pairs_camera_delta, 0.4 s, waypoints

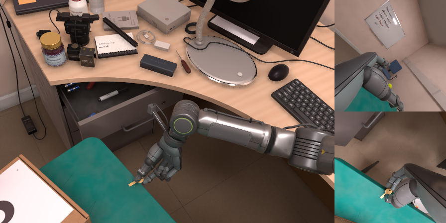R -76 196 969, -66 75 1, 29 24 93, 19, tips 18 37 148, 28 74 149, 7 75 149, -12 48 79, -26 47 71. L -260 621 303, -70 -63 34, 70 -50 51, 114, tips 18 13 147, 25 -124 148, 5 -124 149, -15 -125 145, -33 -123 122. Camera 1622, 8 -59 -80

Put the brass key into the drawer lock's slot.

R: position x=+0 y=-1 z=+1 grip=-14 thumb thumb_x=+0 thumb_y=+7 thumb_z=+0 index index_x=+0 index_y=-8 index_z=+0 middle middle_x=+0 middle_y=-8 middle_z=+0 ring ring_x=+0 ring_y=+0 ring_z=+0 little little_x=+0 little_y=+0 little_z=+0 | L: position x=+0 y=+1 z=+0
